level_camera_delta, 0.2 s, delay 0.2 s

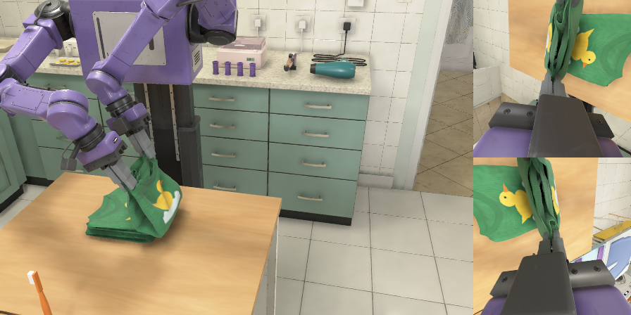R -259 543 848, 48 88 1, 87 -47 -18, 8. L -236 538 978, 43 88 -21, -87 47 18, 6. Base. Camera 1504, -1 49 87, 100 2 0

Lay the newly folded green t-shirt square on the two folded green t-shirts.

R483513504499500494501 L482514504498500494498 B500500500
